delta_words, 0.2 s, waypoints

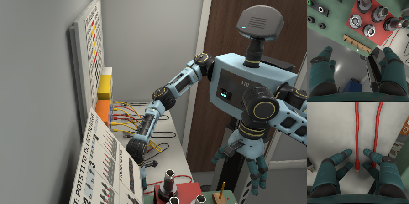R -28 832 698, 2 100 1, 34 0 -94, 24, tips 19 -21 131, 19 20 131, -19 20 130, -19 -21 130. L 260 471 459, 0 100 0, -60 0 80, 112, tips 19 66 131, 19 -66 131, -19 -66 131, -19 66 131. Base. Camera 1646, 3 49 87, 100 -5 0

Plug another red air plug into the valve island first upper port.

R right 1 down 8 away 1 tipright 1 close 11t500506500i500495500m500491501r500510501 L left 1 near 1 tipaway 0 B500500500
